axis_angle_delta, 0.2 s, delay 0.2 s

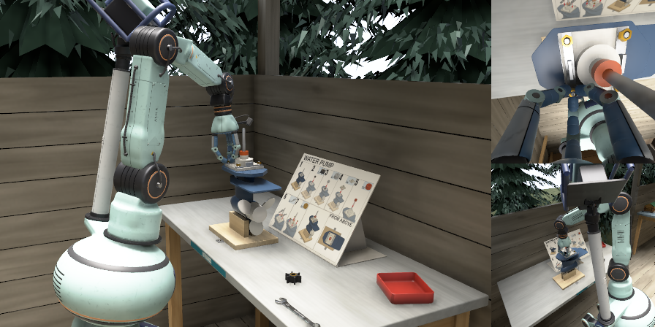R 305 134 995, 8 -10 -99, -61 -79 3, 9, tips 0 -12 146, 10 6 146, -11 7 146. Base. Camera -430 -1376 1313, 46 87 -20, 88 -47 0

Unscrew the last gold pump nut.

position: 0.1 -0.1 0.0; rotation: -0.07 0.10 0.99 45.6; gripper: 0.0; thumb: 0.0 1.1 -0.6; index: -1.0 -0.8 -0.7; middle: 1.4 -0.7 -0.8
base: 0.0 0.0 0.0
